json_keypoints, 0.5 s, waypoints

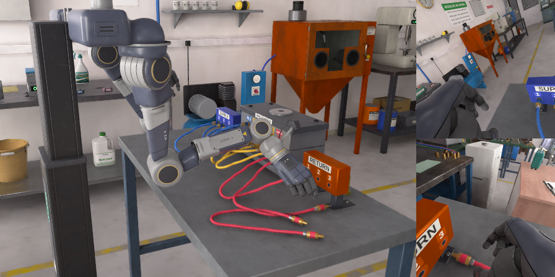R 527 -352 917, 49 -3 -87, -7 -100 0, 19, tips 15 23 124, 15 71 126, 6 43 74, -10 40 66, -21 40 59. L 448 471 1087, 42 1 -91, -72 -61 -34, 19, tips 15 -23 124, 15 -71 126, 7 -44 74, -10 -41 66, -22 -39 59. Base. Camera -255 -1199 1445, 44 84 -31, 89 -46 0
{"right": {"points": [468.5, -348.2, 1021.5, 528.2, -332.5, 916.8, 525.4, -371.6, 916.7], "thumb": [14.8, 23.1, 124.2], "index": [15.2, 71.2, 125.5], "middle": [6.1, 43.4, 74.2], "ring": [-9.7, 40.1, 65.8], "little": [-21.1, 39.5, 59.1]}, "left": {"points": [397.9, 469.8, 1196.3, 434.1, 459.1, 1080.6, 462.3, 483.1, 1094.0], "thumb": [14.8, -22.9, 124.3], "index": [15.1, -70.8, 125.6], "middle": [6.6, -43.9, 74.3], "ring": [-10.0, -40.6, 66.3], "little": [-21.5, -38.9, 59.4]}, "base": [0.0, 0.0, 0.000]}

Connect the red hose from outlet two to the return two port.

{"right": {"points": [500.3, -355.4, 968.1, 560.2, -340.0, 863.3, 557.4, -379.1, 863.4], "thumb": [14.9, 23.0, 124.2], "index": [15.1, 71.3, 125.5], "middle": [6.1, 43.6, 74.4], "ring": [-9.8, 40.0, 65.7], "little": [-20.9, 39.5, 59.2]}, "left": {"points": [397.7, 470.2, 1196.1, 433.8, 459.4, 1080.5, 462.2, 483.5, 1093.9], "thumb": [14.7, -23.0, 124.3], "index": [15.3, -70.8, 125.8], "middle": [6.6, -44.0, 74.5], "ring": [-10.0, -40.6, 66.5], "little": [-21.6, -38.9, 59.7]}}
